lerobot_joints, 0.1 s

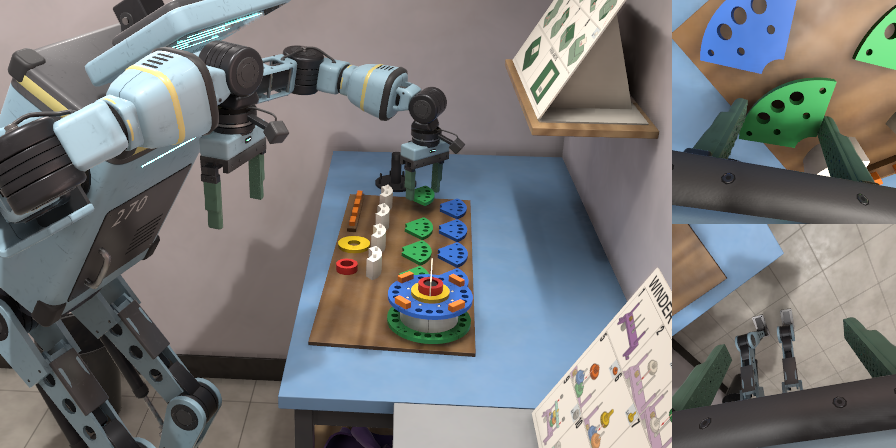R joints 152 42 -90 113 -60 100 -107, 411 -175 313, 0 0 -100, 0 -100 0, 110. L joints 115 83 -94 84 90 -81 -27, 442 604 48, -1 1 -100, -47 -88 0, 69. Torso joints 364. Base. Camera 1046 -1215 841, -38 83 -42, 91 42 0
{"right_j1.pos": 151.8, "right_j2.pos": 42.5, "right_j3.pos": -90.5, "right_j4.pos": 113.0, "right_j5.pos": -60.0, "right_j6.pos": 99.7, "right_j7.pos": -107.0, "right_grip.pos": 100, "left_j1.pos": 114.7, "left_j2.pos": 83.1, "left_j3.pos": -94.1, "left_j4.pos": 84.3, "left_j5.pos": 89.8, "left_j6.pos": -81.2, "left_j7.pos": -26.7, "left_grip.pos": 63, "t1.pos": 364.4, "forward.pos": 0.0, "left.pos": 0.0, "turn_left.pos": 0.0}

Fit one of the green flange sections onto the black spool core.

{"right_j1.pos": 151.8, "right_j2.pos": 42.4, "right_j3.pos": -90.5, "right_j4.pos": 113.0, "right_j5.pos": -60.0, "right_j6.pos": 99.7, "right_j7.pos": -106.9, "right_grip.pos": 100, "left_j1.pos": 117.4, "left_j2.pos": 85.8, "left_j3.pos": -90.3, "left_j4.pos": 80.4, "left_j5.pos": 89.7, "left_j6.pos": -87.7, "left_j7.pos": -34.8, "left_grip.pos": 58, "t1.pos": 364.5, "forward.pos": 0.0, "left.pos": 0.1, "turn_left.pos": 0.0}
